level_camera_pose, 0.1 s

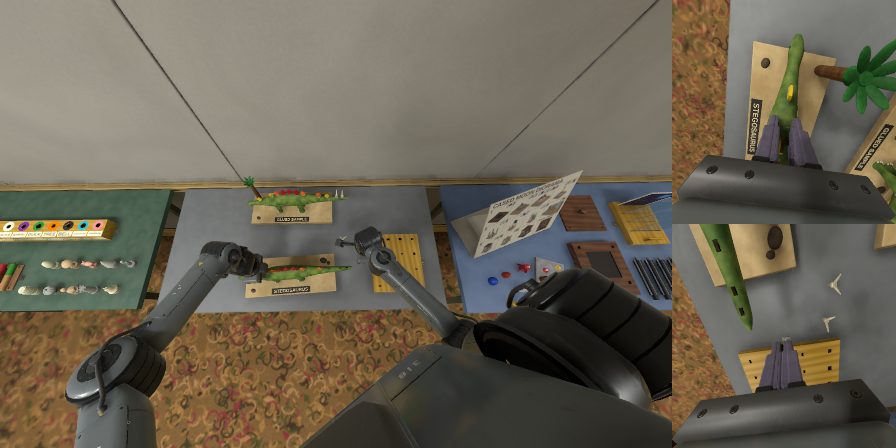R 98 869 204, 0 100 0, -4 0 100, 3. L -285 870 136, 0 100 0, -8 0 100, 18. Base. Camera 996, 0 93 36, 100 0 0
R525717301500600500496500600003 L429717284500600500492500600018 B500500500

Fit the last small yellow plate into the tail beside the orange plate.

R515710297500600500495500600000 L429719283499600500492500600017
